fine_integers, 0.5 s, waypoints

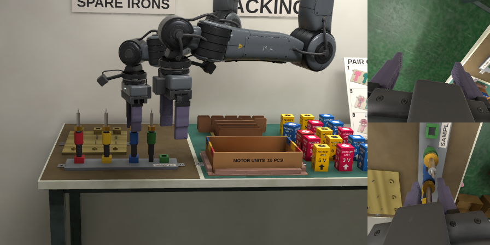R 393 -70 119, 0 0 -100, -4 100 0, 32. L 383 253 205, 0 0 -100, 0 -100 0, 94. Base. Camera 736 1310 528, -32 -91 -27, -94 33 3
39306,-7031,11923,-603,31394,63,3239,38338,25341,20530,31415,-1,4,9400,0,0,0

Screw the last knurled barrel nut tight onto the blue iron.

39287,-6993,11913,-6369,30750,60,3239,38322,25376,20533,31416,0,0,9400,0,3,0
